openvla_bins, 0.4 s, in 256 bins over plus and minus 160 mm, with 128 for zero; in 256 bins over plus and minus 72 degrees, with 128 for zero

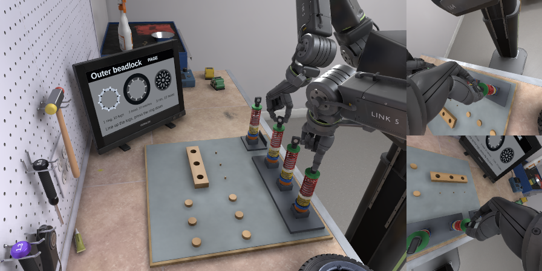R 211 -47 806, 18 89 41, -75 -14 64, 9, tips 12 24 104, 13 53 105, 5 38 52, -9 36 47, -18 35 43. L 250 61 653, -14 93 34, -38 27 -88, 8, tips 14 -25 105, 13 -53 105, 5 -37 54, -8 -34 48, -18 -34 43. Base. Camera 601, 3 -82 -57

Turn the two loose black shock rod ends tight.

128 128 128 128 118 121 38 127 118 130 127 138 130 128 128 128 128 128 128 128 128 128 128 128 128 129 119 122 37 128 138 131 126 118 131 128 128 128 128 128 128 128 128 128 128 128 128
